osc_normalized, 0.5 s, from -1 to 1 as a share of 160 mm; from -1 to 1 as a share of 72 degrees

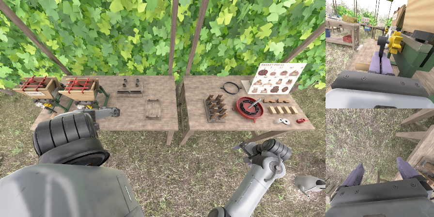R 627 -132 223, 0 0 -100, 0 100 0, 94. L -87 748 79, -84 54 0, 54 84 0, 9. Base. Head 57 60. Camera 196 56 904, 27 42 -87, 84 -54 0

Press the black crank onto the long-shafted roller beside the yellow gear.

[0.000, 0.000, 0.000, 0.000, 0.000, 0.000, -1.00, 0.025, 0.038, -0.002, 0.000, 0.000, 0.000, 0.99, 0.000, 0.000, 0.000, 0.000, 0.000]
